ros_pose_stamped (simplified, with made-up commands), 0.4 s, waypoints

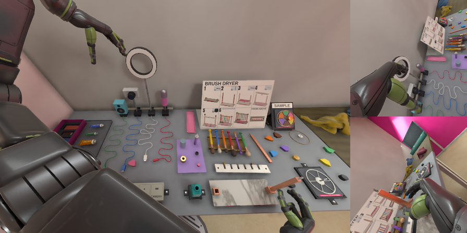R 381 -284 112, 88 48 7, 48 -87 -9, 30, tips 15 25 125, 23 69 125, 6 70 125, -10 40 66, -22 39 59. L 377 488 474, 1 0 -100, -96 29 -1, 96, tips 15 12 123, 21 -106 124, 4 -106 125, -13 -107 122, -28 -104 102. Base. Head 29 46. Camera 90 42 638, 60 34 -72, 49 -87 0
right_pose: {position: {x: 0.3809, y: -0.2844, z: 0.1117}, orientation: {x: -0.668, y: -0.137, z: -0.700, w: 0.212}}
right_gripper: {position: 0.0295}
right_thumb: {thumb_x: 0.0151, thumb_y: 0.0247, thumb_z: 0.1245}
right_index: {index_x: 0.0234, index_y: 0.0689, index_z: 0.1252}
right_middle: {middle_x: 0.0060, middle_y: 0.0696, middle_z: 0.1255}
right_ring: {ring_x: -0.0098, ring_y: 0.0400, ring_z: 0.0660}
right_little: {little_x: -0.0216, little_y: 0.0392, little_z: 0.0592}
left_pose: {position: {x: 0.3768, y: 0.4878, z: 0.4740}, orientation: {x: -0.595, y: 0.804, z: -0.003, w: 0.001}}
left_gripper: {position: 0.0960}
left_thumb: {thumb_x: 0.0150, thumb_y: 0.0120, thumb_z: 0.1231}
left_index: {index_x: 0.0211, index_y: -0.1056, index_z: 0.1242}
left_middle: {middle_x: 0.0040, middle_y: -0.1062, middle_z: 0.1253}
left_ring: {ring_x: -0.0126, ring_y: -0.1069, ring_z: 0.1215}
left_little: {little_x: -0.0282, little_y: -0.1044, little_z: 0.1022}
base: {forward: 0.0000, left: 0.0000, turn_left: 0.000}
head: {pan: 0.513, tilt: 0.809}

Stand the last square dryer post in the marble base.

right_pose: {position: {x: 0.4012, y: -0.3234, z: 0.1447}, orientation: {x: -0.680, y: -0.182, z: -0.646, w: 0.294}}
right_gripper: {position: 0.0298}
right_thumb: {thumb_x: 0.0144, thumb_y: 0.0247, thumb_z: 0.1246}
right_index: {index_x: 0.0237, index_y: 0.0695, index_z: 0.1259}
right_middle: {middle_x: 0.0059, middle_y: 0.0701, middle_z: 0.1255}
right_ring: {ring_x: -0.0098, ring_y: 0.0400, ring_z: 0.0653}
right_little: {little_x: -0.0213, little_y: 0.0391, little_z: 0.0588}
left_pose: {position: {x: 0.3760, y: 0.4863, z: 0.4748}, orientation: {x: -0.595, y: 0.804, z: -0.003, w: 0.001}}
base: {forward: 0.0000, left: 0.0001, turn_left: 0.000}
